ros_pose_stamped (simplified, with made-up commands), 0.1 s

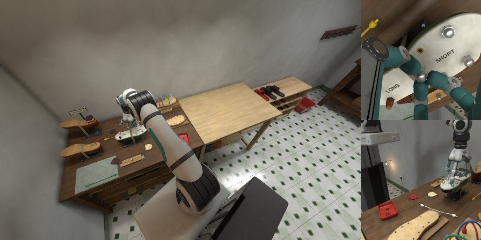R 747 -53 160, -1 0 -100, -93 36 1, 13, tips 0 -14 132, 97 -32 141, 9 12 132, -8 12 132, -100 -32 140. Base. Camera 3 133 978, 49 -45 -75, -68 -74 0
pose: {position: {x: 0.7468, y: -0.0531, z: 0.1596}, orientation: {x: 0.564, y: -0.826, z: -0.002, w: 0.004}}
gripper: {position: 0.0132}
thumb: {thumb_x: 0.0000, thumb_y: -0.0141, thumb_z: 0.1318}
index: {index_x: 0.0970, index_y: -0.0318, index_z: 0.1406}
middle: {middle_x: 0.0091, middle_y: 0.0121, middle_z: 0.1318}
ring: {ring_x: -0.0085, ring_y: 0.0118, ring_z: 0.1318}
little: {little_x: -0.1004, little_y: -0.0324, little_z: 0.1396}
base: {forward: 0.0000, left: 0.0000, turn_left: 0.000}

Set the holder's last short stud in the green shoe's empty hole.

pose: {position: {x: 0.7492, y: -0.0555, z: 0.1537}, orientation: {x: 0.561, y: -0.828, z: 0.000, w: -0.001}}
gripper: {position: 0.0097}
thumb: {thumb_x: 0.0000, thumb_y: -0.0121, thumb_z: 0.1306}
index: {index_x: 0.0970, index_y: -0.0319, index_z: 0.1406}
middle: {middle_x: 0.0080, middle_y: 0.0109, middle_z: 0.1311}
ring: {ring_x: -0.0081, ring_y: 0.0109, ring_z: 0.1311}
little: {little_x: -0.1049, little_y: -0.0338, little_z: 0.1359}
